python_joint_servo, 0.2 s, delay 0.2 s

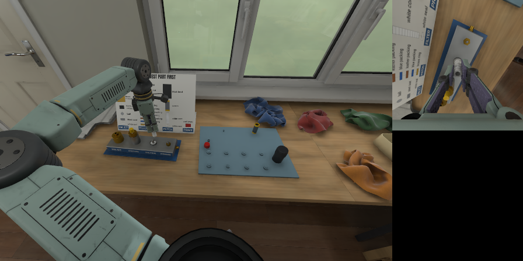R joints -82 105 88 91 75 91 52, 672 309 875, 1 -1 -100, -88 -47 0, 15. Torso joints 586. Base. Camera 236 18 1320, 70 16 -69, 22 -98 0
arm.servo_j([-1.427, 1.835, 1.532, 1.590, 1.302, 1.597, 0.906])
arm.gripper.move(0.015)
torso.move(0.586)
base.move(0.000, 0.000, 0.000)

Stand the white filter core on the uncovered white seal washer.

arm.servo_j([-1.450, 1.815, 1.553, 1.598, 1.325, 1.580, 0.926])
arm.gripper.move(0.007)
